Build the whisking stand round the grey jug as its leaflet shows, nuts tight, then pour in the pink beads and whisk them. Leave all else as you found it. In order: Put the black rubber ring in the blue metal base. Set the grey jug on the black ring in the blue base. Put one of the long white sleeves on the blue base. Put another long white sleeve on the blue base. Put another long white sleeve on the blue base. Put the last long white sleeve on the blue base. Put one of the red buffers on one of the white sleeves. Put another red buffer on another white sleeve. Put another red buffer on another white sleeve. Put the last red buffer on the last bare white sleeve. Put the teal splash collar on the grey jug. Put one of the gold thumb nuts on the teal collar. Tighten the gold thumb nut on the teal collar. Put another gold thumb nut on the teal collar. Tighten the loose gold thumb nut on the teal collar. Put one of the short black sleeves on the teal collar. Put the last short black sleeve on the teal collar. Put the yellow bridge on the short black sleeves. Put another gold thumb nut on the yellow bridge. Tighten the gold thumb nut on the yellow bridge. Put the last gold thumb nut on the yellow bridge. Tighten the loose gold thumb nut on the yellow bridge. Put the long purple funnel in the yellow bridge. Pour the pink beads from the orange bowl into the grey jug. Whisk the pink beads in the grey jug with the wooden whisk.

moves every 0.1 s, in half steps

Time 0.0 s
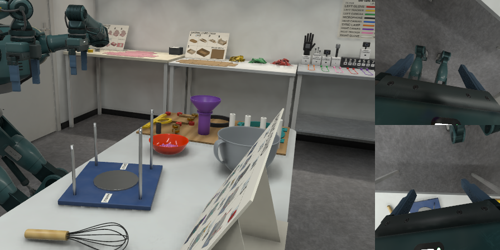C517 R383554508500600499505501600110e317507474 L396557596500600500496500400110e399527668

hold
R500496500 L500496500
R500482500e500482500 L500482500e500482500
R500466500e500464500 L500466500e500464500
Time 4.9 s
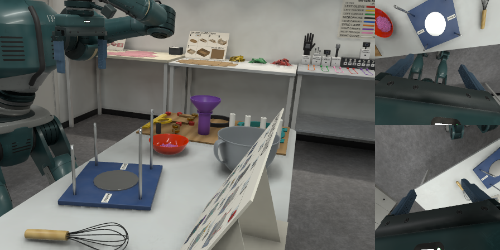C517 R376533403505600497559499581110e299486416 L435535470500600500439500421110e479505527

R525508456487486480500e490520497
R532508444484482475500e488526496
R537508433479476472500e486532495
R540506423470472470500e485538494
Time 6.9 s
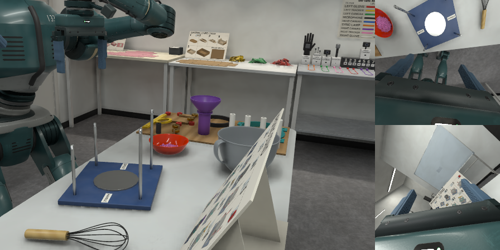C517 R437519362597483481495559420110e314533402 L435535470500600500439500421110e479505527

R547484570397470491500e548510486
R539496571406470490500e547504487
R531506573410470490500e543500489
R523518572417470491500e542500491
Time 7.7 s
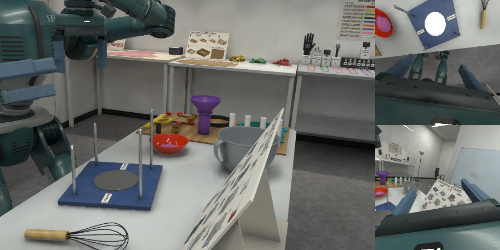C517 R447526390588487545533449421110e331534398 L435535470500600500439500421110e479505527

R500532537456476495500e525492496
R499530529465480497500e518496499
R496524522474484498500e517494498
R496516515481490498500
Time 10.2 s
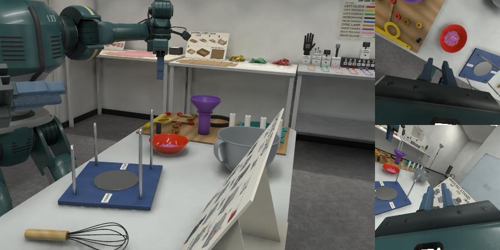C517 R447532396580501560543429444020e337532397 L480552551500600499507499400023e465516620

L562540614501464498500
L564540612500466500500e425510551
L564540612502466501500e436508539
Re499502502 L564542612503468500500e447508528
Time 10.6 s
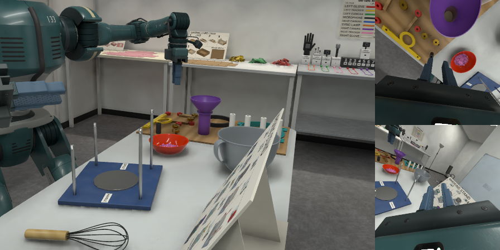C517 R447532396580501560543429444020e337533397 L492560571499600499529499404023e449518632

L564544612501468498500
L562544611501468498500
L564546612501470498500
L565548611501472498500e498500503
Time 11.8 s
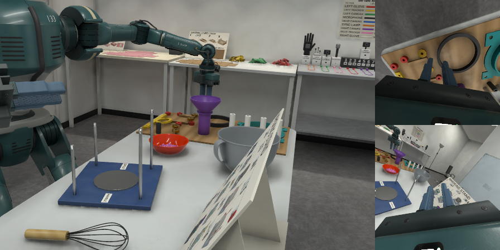C517 R447532396580501560543429444020e337532397 L523590626500600499568500426023e449519632

hold
hold
hold
L503510500
L504524501
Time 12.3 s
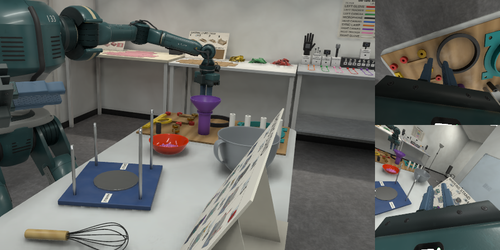C517 R447532396580501560543429444020e337532397 L524590626500600500567500426023e449519632

L507538500
L507548500
L506552502502500501500
L504552501
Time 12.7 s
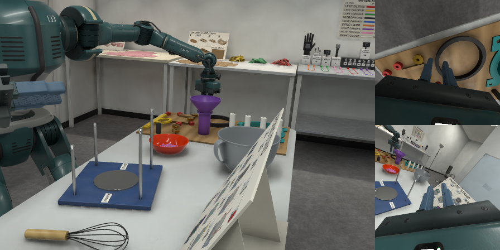C517 R447532396580501560543429444020e337532397 L525600626500600500567500426023e454519629

L500542500
L500530500
L500516500
hold
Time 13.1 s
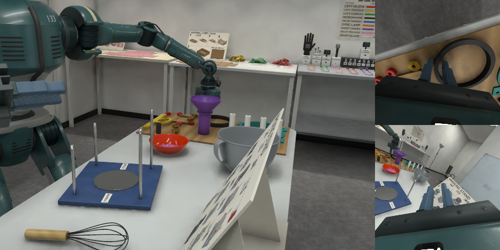C517 R447532396580501560543429444020e337532397 L525607626499600500567501426023e457519627

hold
hold
hold
L500500500500500500477
hold
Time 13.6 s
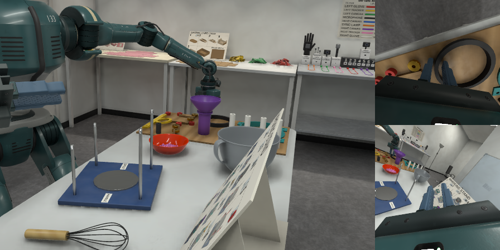C517 R447532396580501560543429444020e337532397 L525607626500600500567501426019e457519627

hold
hold
hold
hold
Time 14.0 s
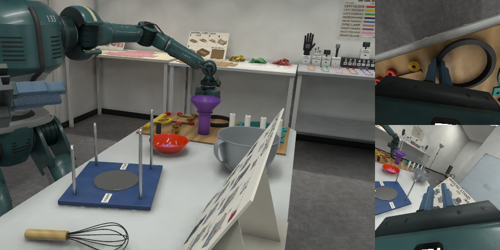C517 R447532396580501560543429444020e337532397 L525607626500600500567501426008e457519627

L501482498
L504464495
L520450480
L538446459
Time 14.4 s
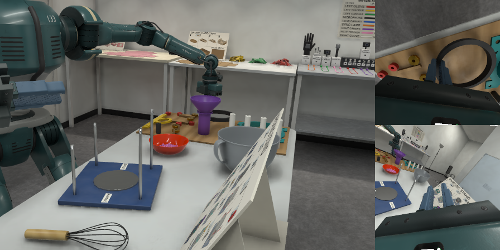C517 R447532396580501560543429444020e337532397 L528599623500600500567500426008e456519628

R500500500 L555442433
L562438417
L563436402
L556438397
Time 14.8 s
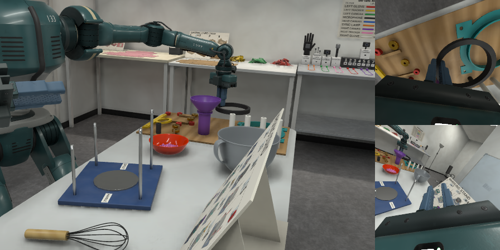C517 R447532396580501560543429444020e337532397 L540586605499600500567501426008e465519620

Re500500500 L547438393e550486450
L538438389498504499500
L529436384498508499500
L516442385500512500500
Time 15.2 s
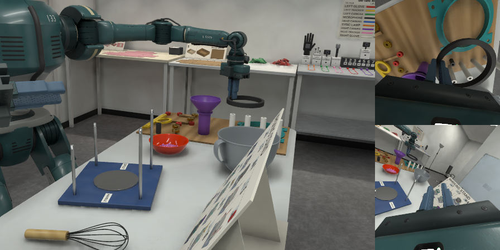C517 R447532396580501560543429444020e337532397 L547573581500600500565500424008e475516609

L504442384500514500500
L493444382500514500500
L481444381498516499500
L470448383498516499500
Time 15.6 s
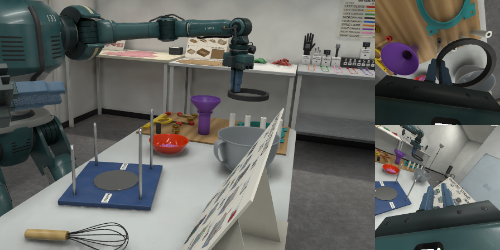C517 R447532396580501560543429444020e337532397 L544561556500600500556500417008e481513599

L458450386500516500500e515474464
L448454386500516500500
L437456391499518502500
L430462396499518502500
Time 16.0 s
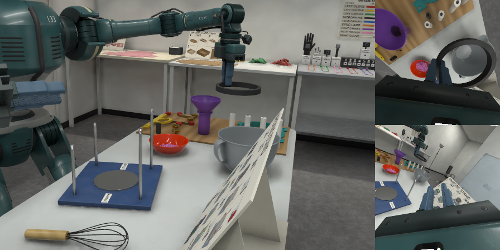C517 R447532396580501560543429444020e337533397 L532551533500600500545500411008e484508592

L422466400499518502500
L414472404500518500500
L408478409498516499500
L403482413497516500500
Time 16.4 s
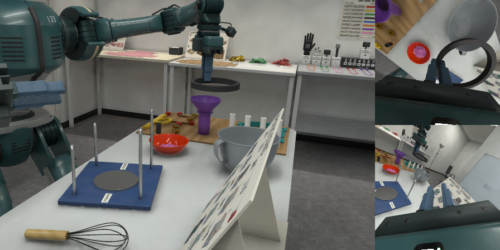C517 R447532396580501560543429444020e337533397 L513546513501600500534500406008e486505584

L399488418499514502500e508480456
L394494421499514502500
L393502426500514500500
L390510430500512500500
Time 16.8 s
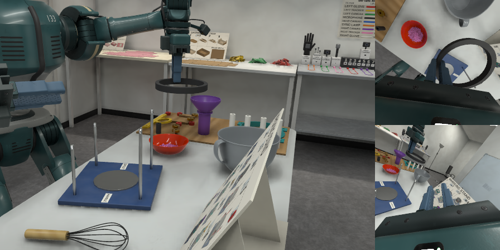C517 R447532396580501560543429444020e337532397 L490545497501600500524500403008e487502574

L389520435
L388530439499504502500e502494434
L392546444e500498433
L397560451
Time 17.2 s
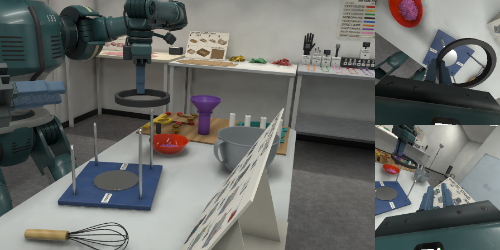C517 R447532396580501560543429444020e337532397 L466553485501600500521500402008e488501560

L414582461
L433602473
L460620483
L483628492
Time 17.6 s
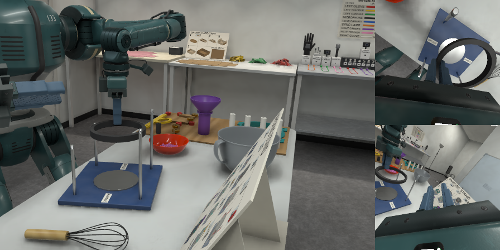C517 R447532396580501560543429444020e337532397 L454572480500600500521500402008e488509548

L497624498e501558486
L500610500
L502584501
L502558501
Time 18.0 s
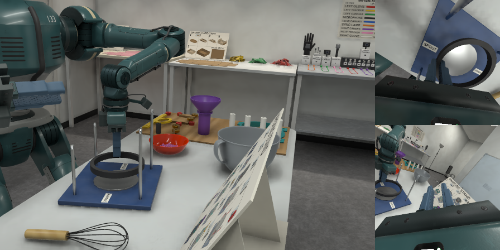C517 R447532396580501560543429444020e337532397 L454595480500600500521500402008e487520545

L503528500
L500510500
hold
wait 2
L500502500
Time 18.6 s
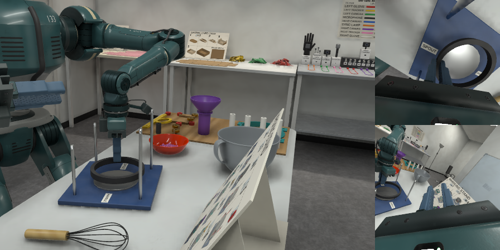C517 R447532396580501560543429444020e337532397 L454599480500600500521500402008e487523545

L498504499
L496508499
L496508499
L496508499
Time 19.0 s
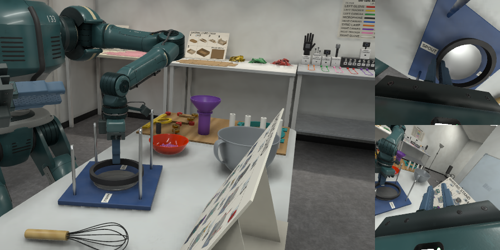C517 R447532396580501560543429444020e337532397 L453600480500600500521500402008e487523544

L496508499
L497510500
L500510500499498502500
L500510500
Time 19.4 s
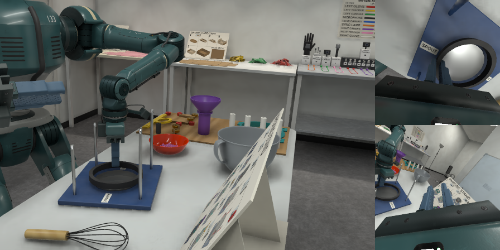C517 R447532396580501560543429444020e337532397 L453603480500600500522500402008e487525544

L500510500500500500500
L500510500
L500510500
L500506500
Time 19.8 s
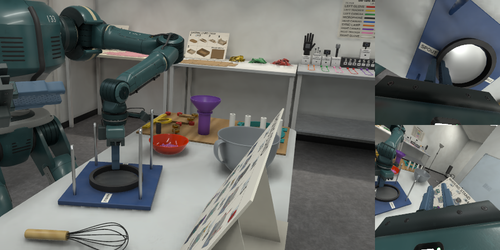C517 R447532396580501560543429444020e337532397 L453605480500600500521500402008e487526544

hold
hold
L500500500500500500515
L500500500500500500513
hold
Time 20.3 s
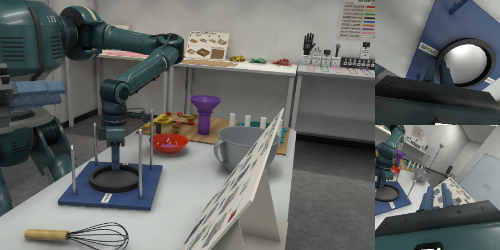C517 R447532396580501560543429444020e337532397 L453605480500600500521500402017e487526543

hold
hold
hold
L500480500
L502456501500498500500
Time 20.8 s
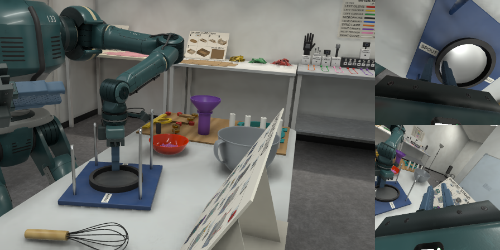C517 R447532396580501560543429444020e337532397 L453604480500600500521500402021e487525544

L504424501498494499500
L509400504497492500500
L518382509496488499500e507432535
R500500500 L531376515496486499500
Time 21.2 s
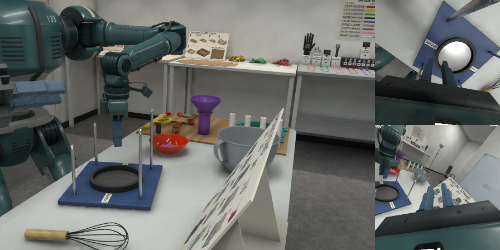C517 R447532396580501560543429444020e337532397 L454587480500600498526498403021e488515549

L546380525497484498500
L561390535498482499500
L578406543496482499500
L593418549496480499500
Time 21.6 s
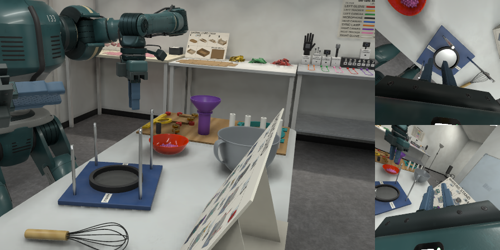C517 R447532396580500560543429444020e337532397 L467560487502600494539494408021e489505563

L601436555497480498500
L609450558495480496500
L613468562495480496500e487500570
L618482563495480496500e486502562
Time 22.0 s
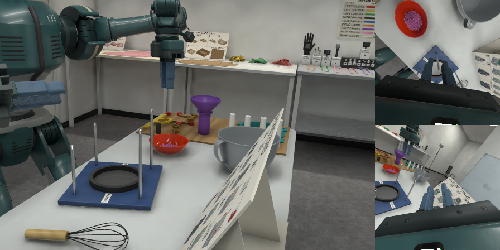C517 R447532396580501560543429444020e337532397 L487550497504600491551491414021e487504579

L617498560498482496500
L619512558498482496500
L615534556498482496500
L610554550496484495500
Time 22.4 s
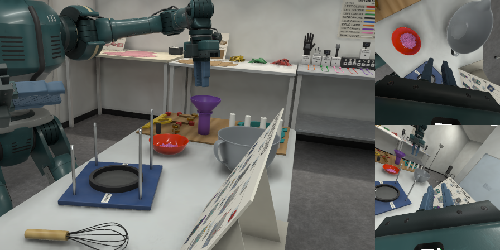C517 R447532396580501560543429444020e337532397 L515551511507599490563487423021e485507588

L591574535498486496500
L567584520498490496500
L540576507500494497500
L520556500
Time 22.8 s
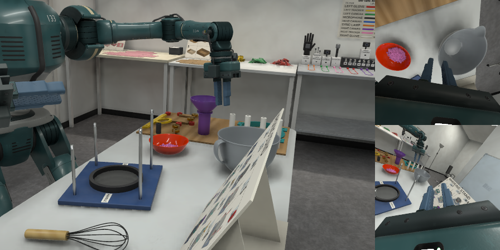C517 R447532396580501560543429444020e337532397 L530567517510599489568485428021e486513588

L505530496
hold
hold
hold
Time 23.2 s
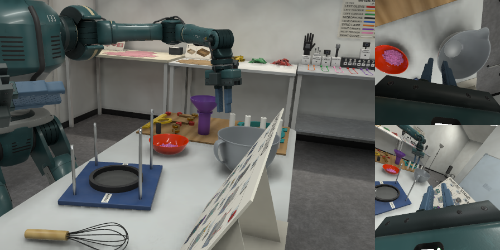C517 R447532396580501560543429444020e337532397 L531571516511599489568485428021e486514587

L502512494498498499496
L504526491
L507542490500498500500
L508552489500498500506e505510484
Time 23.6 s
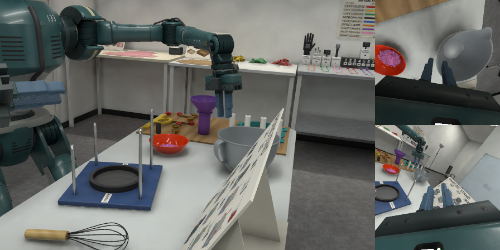C517 R447532396580501560543429444020e337532397 L532575515511599489569484429021e486516586

L508558489
L508554489
L506546495500500500514
L504534495
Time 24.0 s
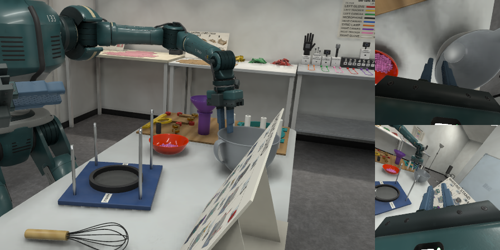C517 R447532396580501560543429444020e337532397 L533587513511599489569484430026e487519582

L501518498498498499491
L500506500
L502500501500500500500
L500500500
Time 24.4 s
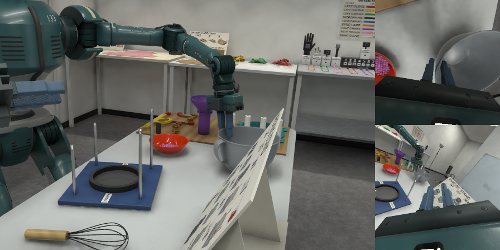C517 R447532396580501560543429444020e337532397 L534589513511599488570484430017e488520582

hold
hold
hold
hold
L500500500500500500483
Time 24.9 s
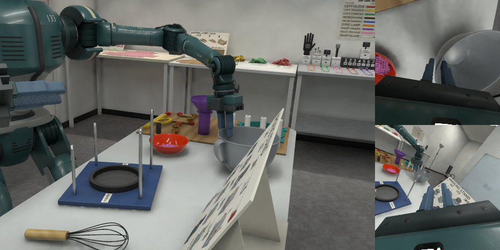C517 R447532396580501560543429444020e337532397 L534589512511599489570484430017e488520582

hold
hold
hold
hold
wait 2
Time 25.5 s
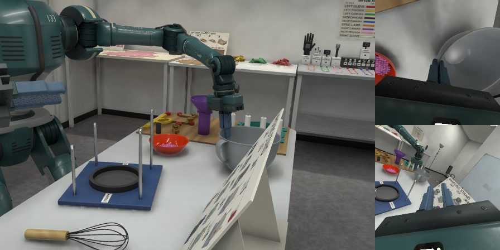C517 R447532396580501560543429444020e337532397 L534589513511599489570484430002e488520582

hold
L501480498
L500456497500498500500
L494424485498492499500
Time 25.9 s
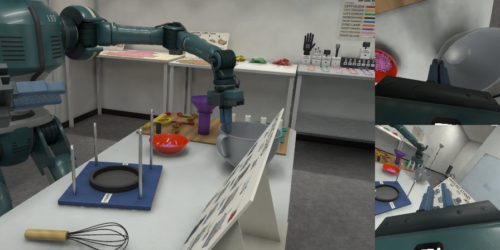C517 R447532396580501560543429444020e337532397 L533583512511599489571485431002e488519582

L484404471498486499500
L467398451500480500500
L453402433500476500500e505454459
L439414422500474500500
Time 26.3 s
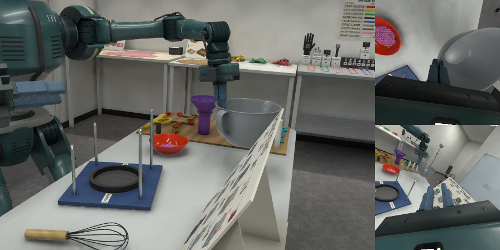C517 R447532396580501560543429444020e337532397 L526563501513599491580484443002e488511577

L429424417500472500500
L416434418500472500500
L410440420500470500500
L405448427500468500500
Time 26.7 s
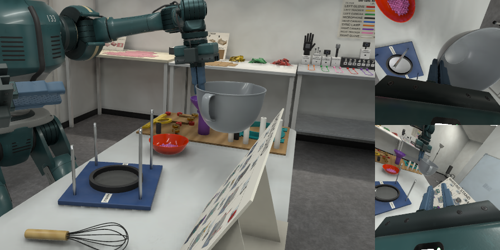C517 R447532396580501560543429444020e337532397 L507549484515599494591484462002e488503564

L401452429500468500500e489460432
L393460433500468500500e483460432
L387464438498468499500
L383472446498468499500
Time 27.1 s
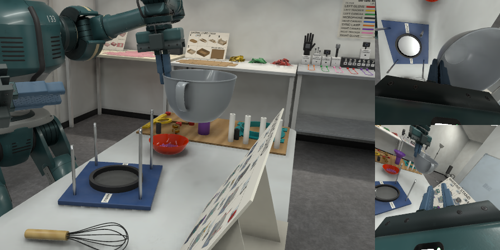C517 R447532396580501560543429444020e337533397 L487542472516599497597484481002e485495549

L381476449500468500500
L376486455500470500500
L373494460499472502500
L372508467499472502500
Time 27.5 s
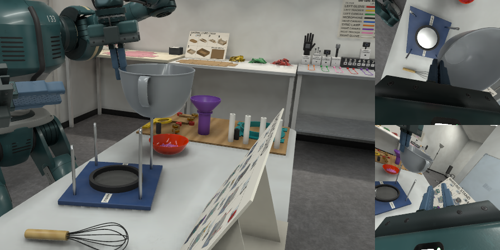C517 R447532396580501560543429444020e337532397 L457539462515599501599485506002e478490534

L378522474500474500500
L393544483500478500500
L414568488498484499500
L451592496500490500500e491528466
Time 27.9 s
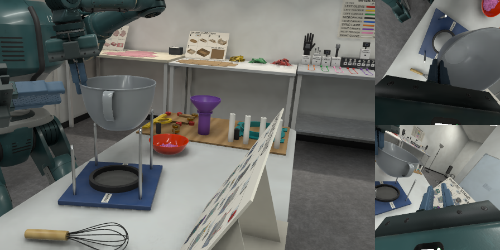C517 R447532396580501560543429444020e337532397 L436550459516599503597484520002e471490521

L480610500
L496616499
L500612500
L500584500
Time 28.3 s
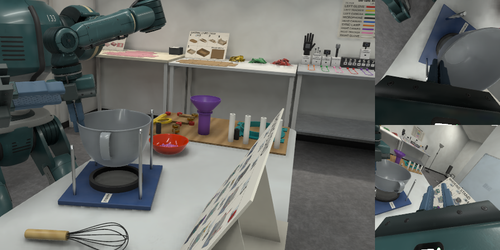C517 R447532396580501560543429444020e337532397 L435574459515599504597485521002e472501517

L500556500
L500528500
hold
L502500501
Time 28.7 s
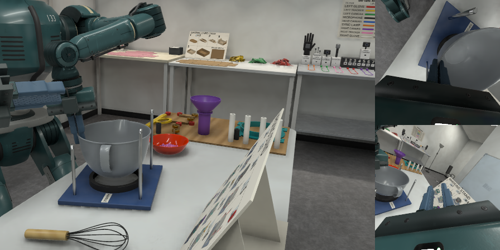C517 R447532396580501560543429444020e337532397 L435579459515599503597485521002e472505515

hold
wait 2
L500500500
L499504502498502499500
L500506503498506499500
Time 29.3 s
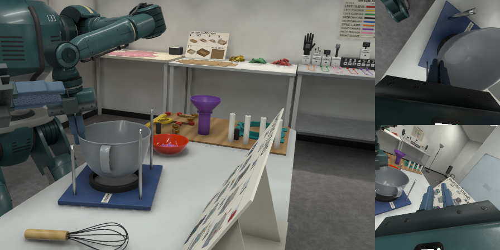C517 R447532396580501560543429444020e337532397 L435580460515599502597485520002e472505516

L502506504500506500500
L500508503500504500500
L500510500
L500510500
